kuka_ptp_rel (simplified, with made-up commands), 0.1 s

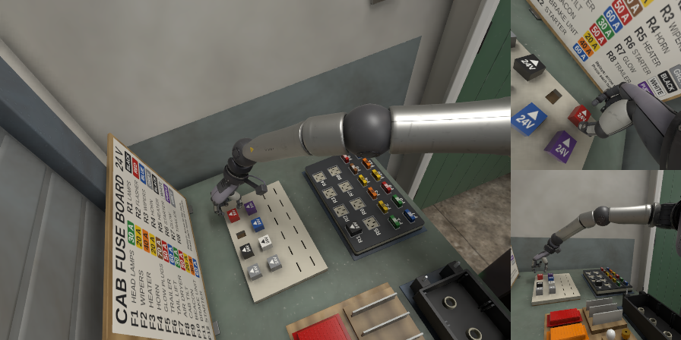R joints 94 28 -28 38 -107 41 105, 603 -469 68, 0 1 -100, 100 2 0, 24, tips 13 14 104, 13 64 106, 6 37 62, -8 34 55. Torso joints 825. Base. Camera 548 -10 737, -7 -64 -77, -93 33 -19

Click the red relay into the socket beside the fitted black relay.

PTP_REL {A1 -1.14, A2 0.18, A3 0.41, A4 -0.95, A5 0.24, A6 -0.22, A7 -0.59}
GRIP(24.0)
